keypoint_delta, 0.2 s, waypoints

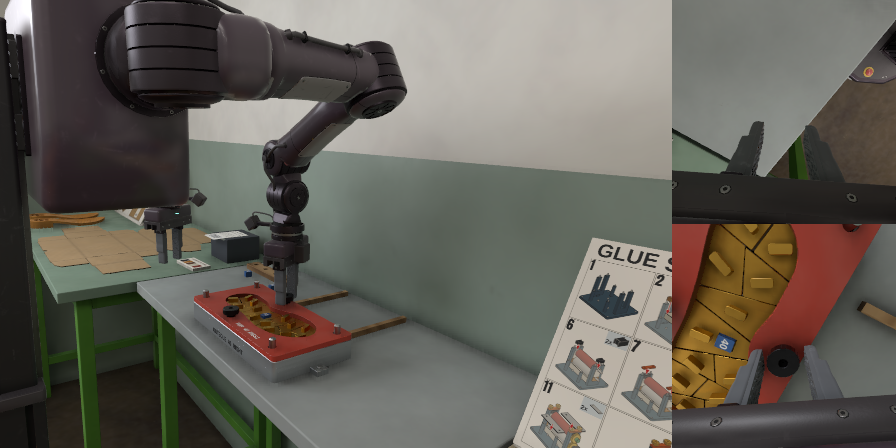R -92 335 952, 0 100 0, 38 0 93, 38. L -390 307 1127, 1 100 0, -38 1 -92, 38. Base. Camera 399, 1 19 98, 100 -3 0

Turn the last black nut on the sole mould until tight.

R501500499547500504449500499 L500500500499501500500501500 B500500500
